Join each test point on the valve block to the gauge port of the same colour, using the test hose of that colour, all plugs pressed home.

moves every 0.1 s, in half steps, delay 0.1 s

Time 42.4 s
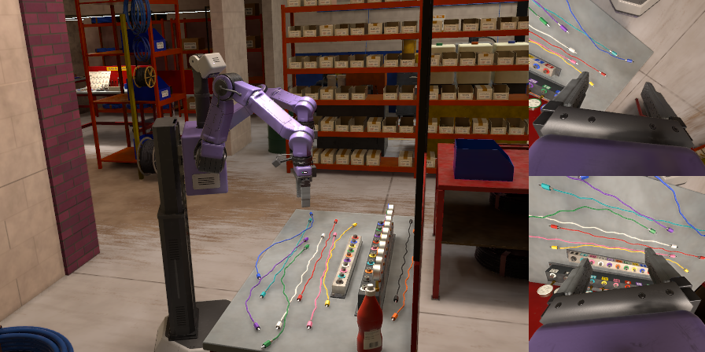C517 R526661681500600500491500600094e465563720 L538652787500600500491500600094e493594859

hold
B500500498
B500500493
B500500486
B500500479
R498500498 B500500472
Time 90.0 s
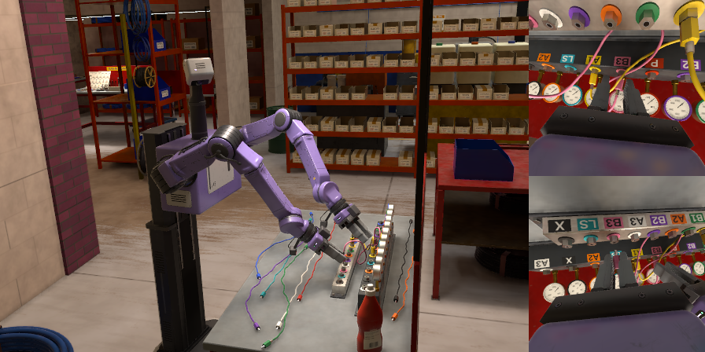C517 R555701649577564497504499600013e465597644 L581696675561569461554499584027e518603751

R513458423
R505456397
R494462376
R483472367
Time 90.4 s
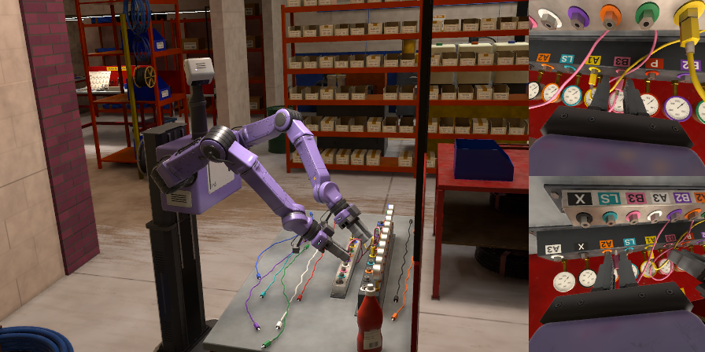C517 R557694637576565498504499600013e460596639 L581697675561569461554499584027e518603751

R473484365
R470490374
R473494398
R479496425
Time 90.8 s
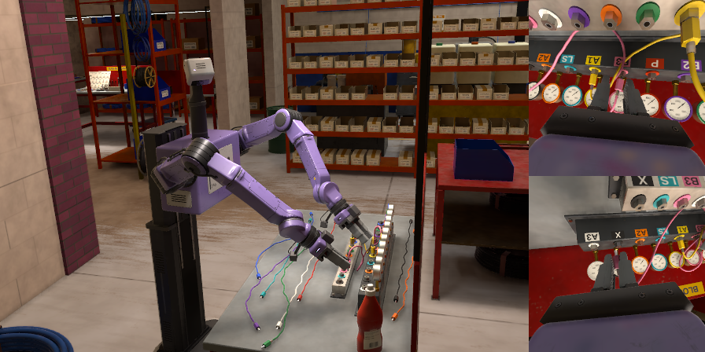C517 R553691613576565498504499600013e445604622 L581697674561569461554499584027e518603751

R487498457
hold
R498500494
hold
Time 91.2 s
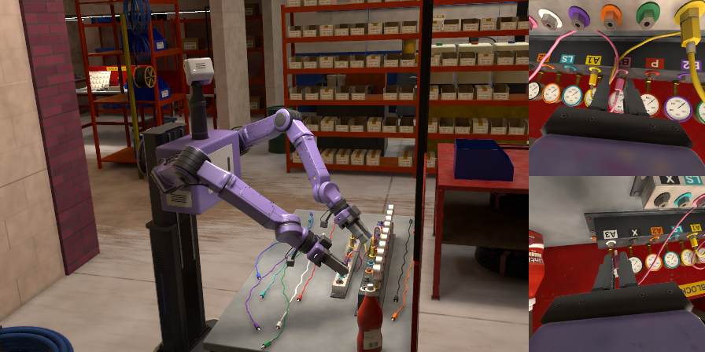C517 R551691608576565498504499600013e442606619 L581697674561569461554499584027e518603751

hold
hold
L498486500
L502472500
L514458495496500494500
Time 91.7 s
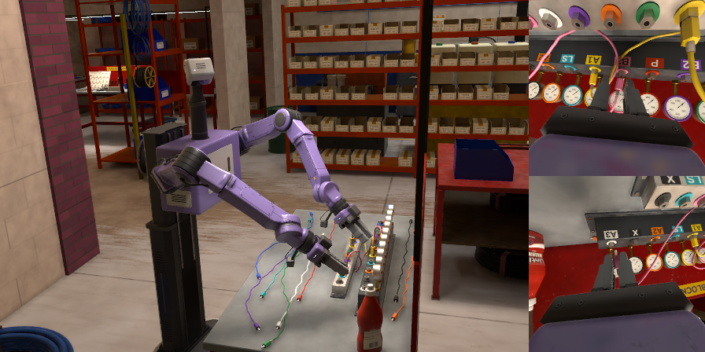C517 R551691607576565497504499600013e442607619 L581695674561569461554499584027e517602752

L530456492491500491500
L539472489491500491500
L541490489
L530508492
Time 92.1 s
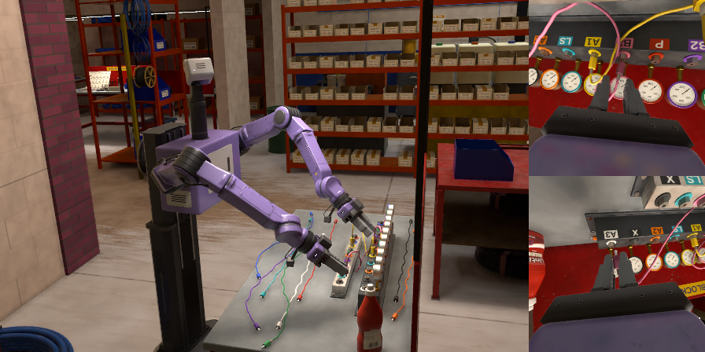C517 R551691607576564497504499600013e442607619 L585690673564565459554500584027e517601752

L516514495
hold
L500506500
hold
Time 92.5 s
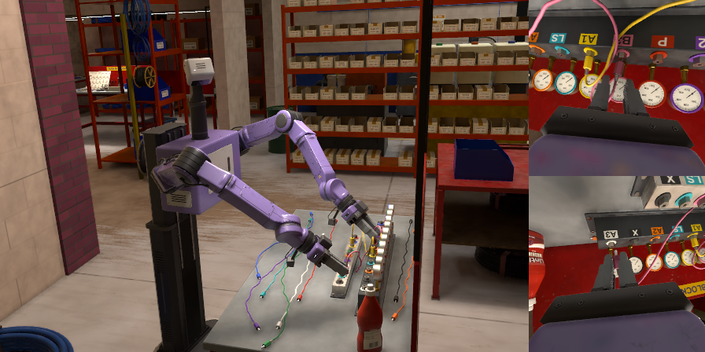C517 R551691607576565497504499600013e442607619 L588692672564564459554500584027e519604752

L500500500500500500473
hold
hold
hold
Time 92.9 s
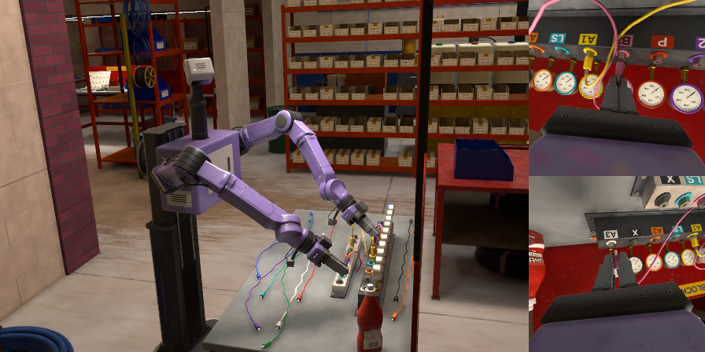C517 R551691607576565497504499600013e442607619 L588692672564564459554500584005e519604752

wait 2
L500506500
L500514500
L500520502
L500528500502500502500
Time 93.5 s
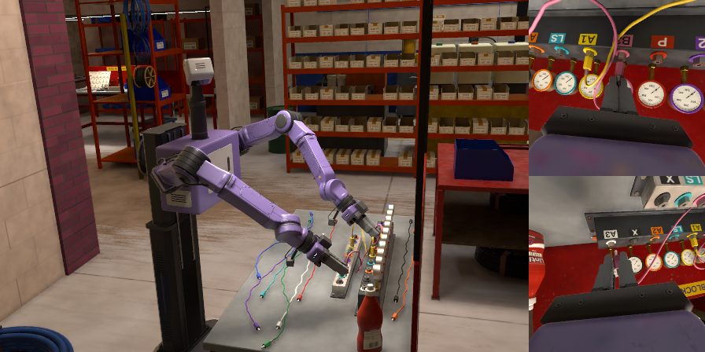C517 R551691608576564497504499600013e442607619 L588692672565564458554500584005e519605751

L502534500
L502540500504500506500
hold
hold
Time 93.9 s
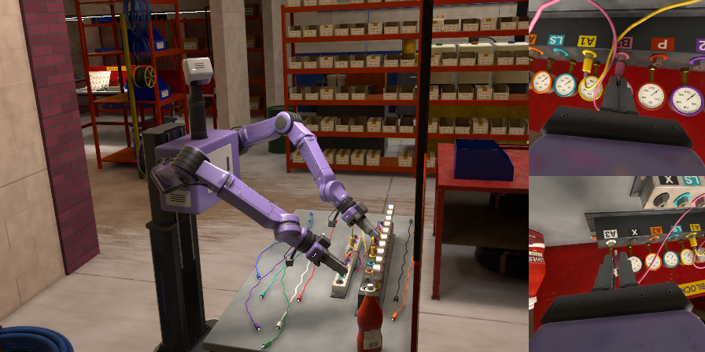C517 R551691608577564497504499600013e442607619 L588693672565564459554500584005e519606751

L500530502
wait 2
R512504523 L498516502502500504500
R519504551 L498502500500500502500
R530506588 L498500500
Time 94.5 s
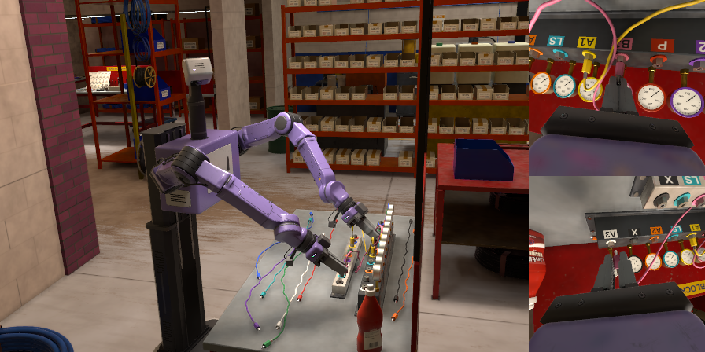C517 R551691608577564497504499600013e442606619 L589693672565564459554500584005e519606751

R534504614
R533504632
R529508638
R519520635
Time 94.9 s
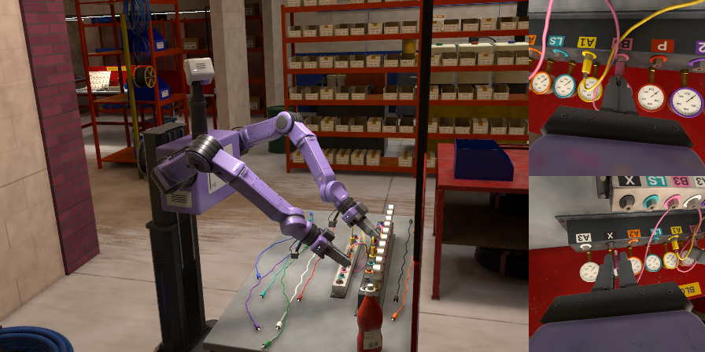C517 R557692628576564497504499600013e456597633 L589693672565564459554500584005e519606751

R506530626
R490534595
R480532561
R480522529
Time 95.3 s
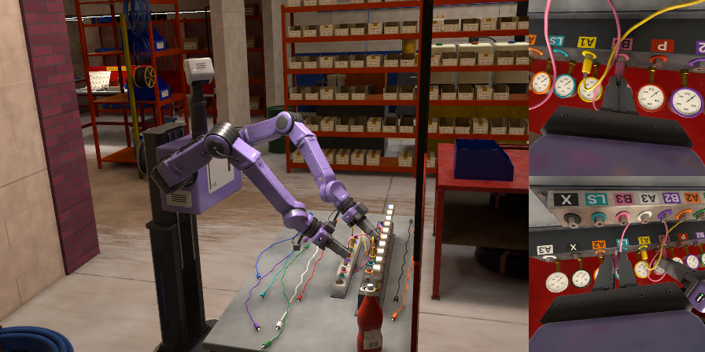C517 R558696646576564497505499600013e463595644 L589693672565564459554500584005e519606751

R487514511
hold
hold
hold
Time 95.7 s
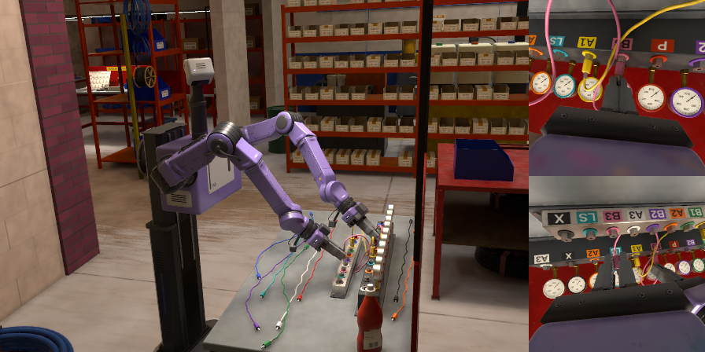C517 R555699649576564497504499600013e465595646 L589693672565564459554500584005e519606751

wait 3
R500510502
R498520502
R498528502
R498530500
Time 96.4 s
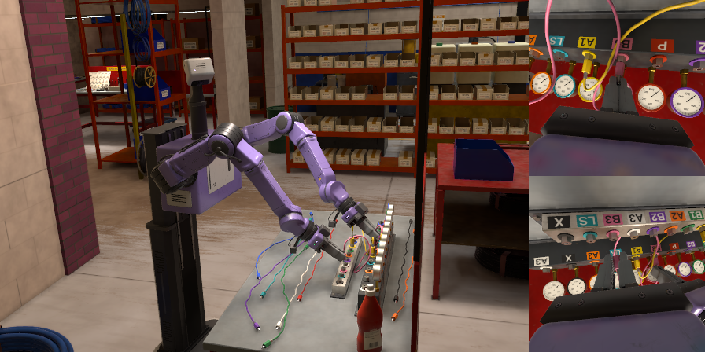C517 R555701650576564497504499600013e465596646 L589693672565564459554500584005e519606751

R500526500
R500524500
R500520500
R500518500
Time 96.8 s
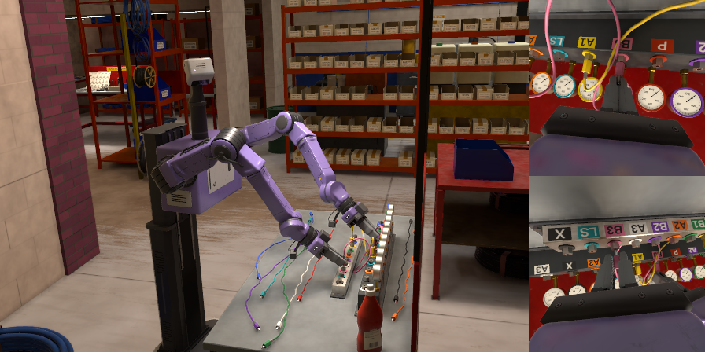C517 R555705649576564497504499600013e467600645 L589693672565564459554500584005e519605751

R498514500
R498510500
hold
hold
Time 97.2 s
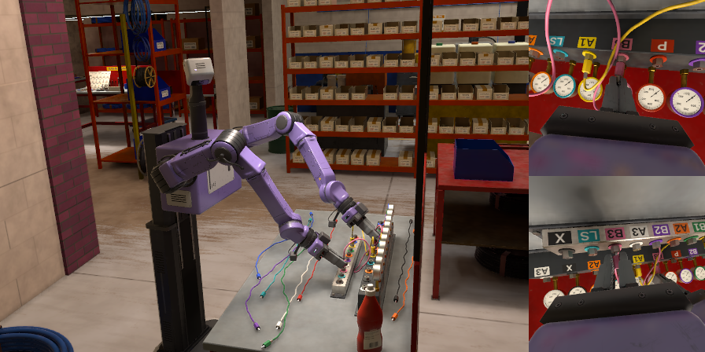C517 R555706649577564497504499600013e468601645 L588693672565564459554500584005e519606751

R500514500500500504500
R500520500500500506500
R500524498
R502528498501500508500 L498500500
R500528498
hold
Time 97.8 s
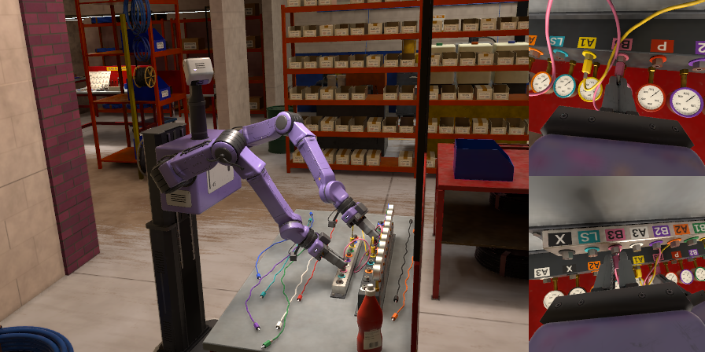C517 R555707649577564497504499600013e468601645 L588693672565564459554500584005e519606751

hold
R500530498
R502532498
hold
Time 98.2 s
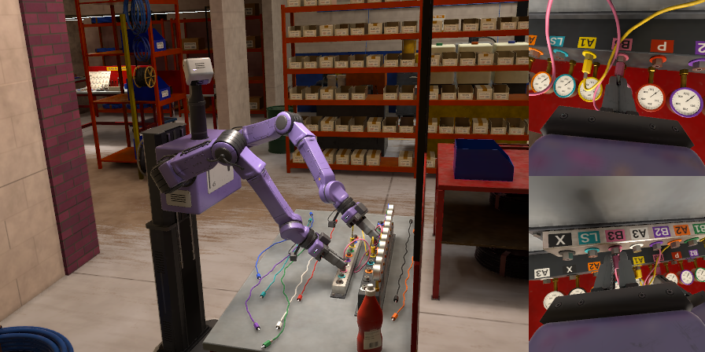C517 R555707649577564497505499600013e468602645 L588693672565564459554500584005e519606751

hold
hold
L504504498500500500500
hold
hold
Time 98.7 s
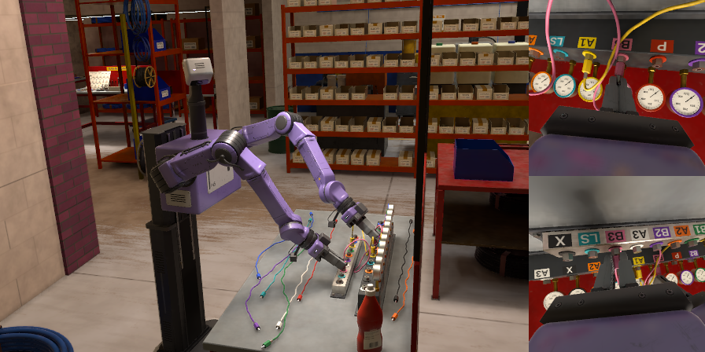C517 R555707649577564497504499600013e468602645 L588693672565564459554500584005e519606751

hold
L506506498
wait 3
L506506498500500500522
hold
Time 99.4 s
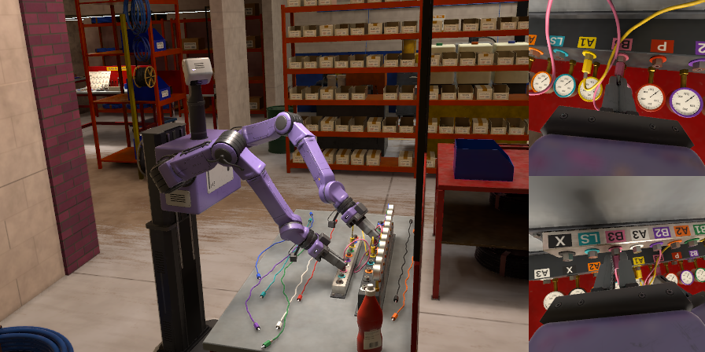C517 R555707649577564497505499600013e468602645 L588693672565563458554500584010e519607751

hold
hold
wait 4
L506506496502500502500
L508510493
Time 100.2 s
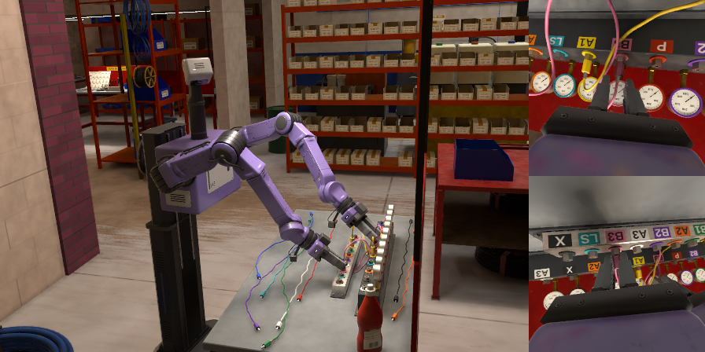C517 R555707649577564497505499600013e468602645 L588693673565563458554500584027e519607751

L509510491
hold
hold
hold
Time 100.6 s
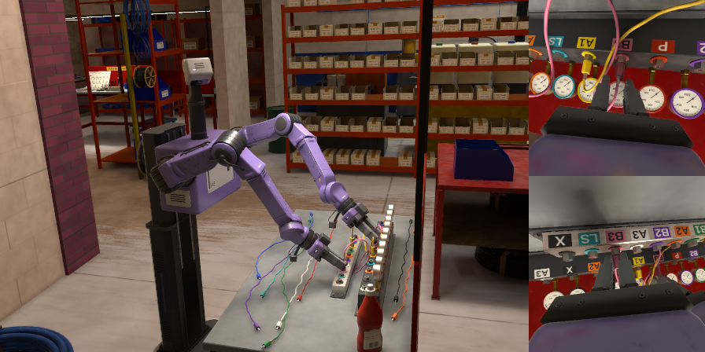C517 R555707649577564497505499600013e468602645 L589694672565564459554500584027e519607750

R502530498
R500532498
hold
hold
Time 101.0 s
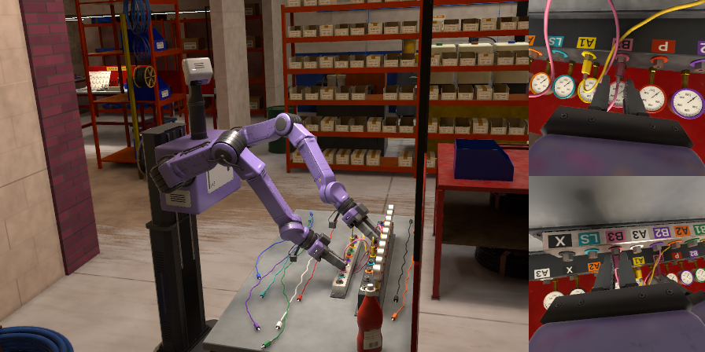C517 R555707649577564497505499600013e469602645 L589694672565564459554500584027e519607750

hold
R500526498502498500500
R498522500502500494500
R498520500502500494500
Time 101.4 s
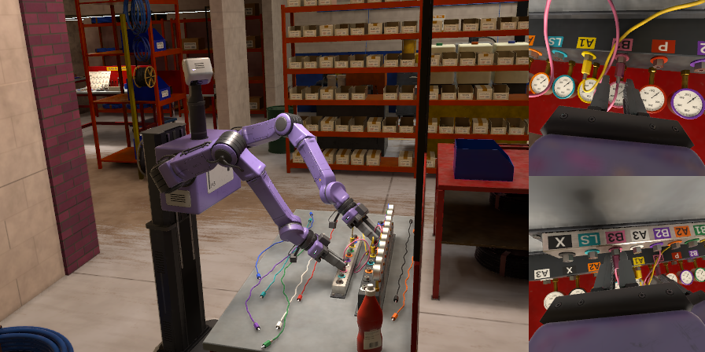C517 R555708649579561497504499600013e468604643 L589694672565564459554500584027e519607750

hold
hold
hold
hold
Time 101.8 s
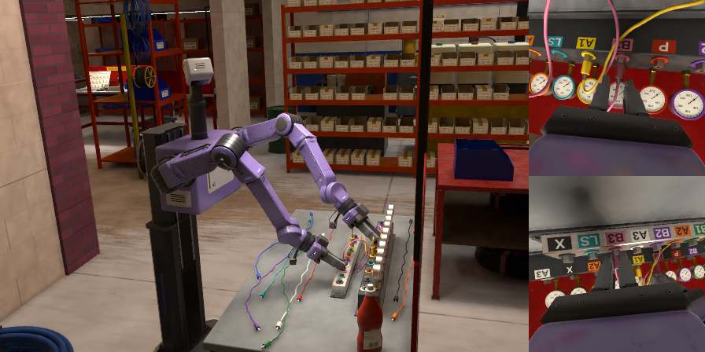C517 R555708649580559497504499600013e468604643 L589694672565564459554500584027e519607750

hold
R500510500
R500502500500498504514
hold
hold
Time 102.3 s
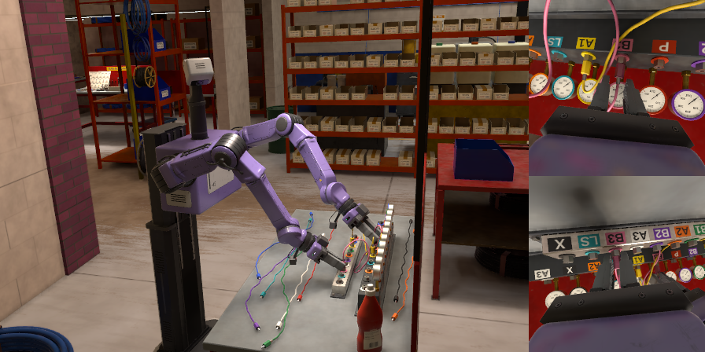C517 R555709650580560498504499600027e468604643 L589695672565564459554500584027e519607750

R498496500
L500500502
R494496500 L488492507
R488492499 L475480516
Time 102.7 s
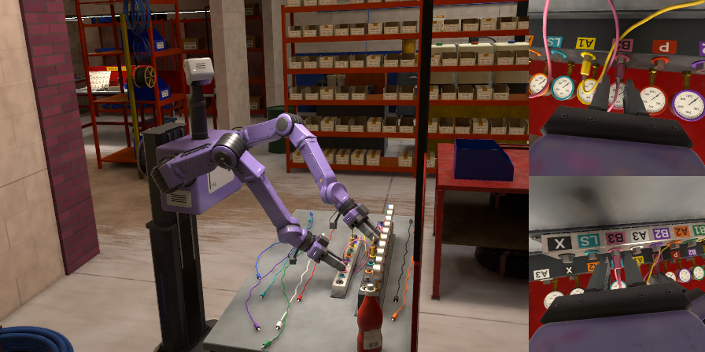C517 R555708650580561498504499600027e468603643 L589694672565564459554500584027e519607750

R478486501 L460466525502502502500
R468480502498498502500 L448454537504502502500
R458476503495490508500 L445444550512508505500
R452472501491482517500 L444436562520512507500
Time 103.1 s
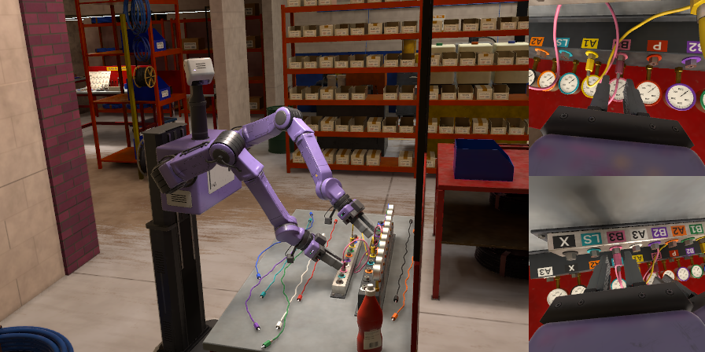C517 R551705650579561498503499600027e465599642 L583689676564565459554499584027e516596755

R448470499485474523500 L451428571529518510500e451404547
R448468495482468527500 L461424579535522512500e479422580
R449466491480466527500 L482428585537524516500e520454615
R453464489476466528500 L504440590539526517500e549488633
